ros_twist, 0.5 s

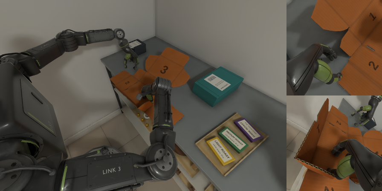R 512 -10 837, -1 0 -100, 11 99 0, 46, tips 15 17 124, 24 79 125, 6 77 125, -10 40 66, -21 39 59. L 586 298 860, -43 -15 -89, -87 33 37, 47, tips 15 -16 124, 24 -78 125, 6 -78 125, -10 -40 66, -22 -39 60. Base. Camera 249 -404 1428, 34 56 -75, 81 -58 -7

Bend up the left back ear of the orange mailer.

right_twist: {linear: {x: 0.001, y: 0.000, z: -0.001}, angular: {x: 0.00, y: 0.00, z: 0.00}}
right_gripper: {position: 0.047}
right_thumb: {thumb_x: -0.001, thumb_y: -0.001, thumb_z: 0.000}
right_index: {index_x: -0.002, index_y: -0.002, index_z: -0.001}
right_middle: {middle_x: 0.000, middle_y: 0.000, middle_z: 0.000}
right_ring: {ring_x: 0.000, ring_y: 0.000, ring_z: 0.000}
right_little: {little_x: 0.000, little_y: 0.000, little_z: 0.000}
left_twist: {linear: {x: -0.026, y: -0.115, z: 0.041}, angular: {x: -0.52, y: 0.33, z: 0.37}}
left_gripper: {position: 0.047}
left_thumb: {thumb_x: 0.000, thumb_y: 0.000, thumb_z: 0.000}
left_index: {index_x: 0.000, index_y: 0.000, index_z: 0.000}
left_middle: {middle_x: 0.000, middle_y: 0.000, middle_z: 0.000}
left_ring: {ring_x: 0.000, ring_y: 0.000, ring_z: 0.000}
left_little: {little_x: 0.000, little_y: 0.000, little_z: 0.000}
cmd_vel: {linear: {x: 0.000, y: 0.000}, angular: {z: -0.002}}
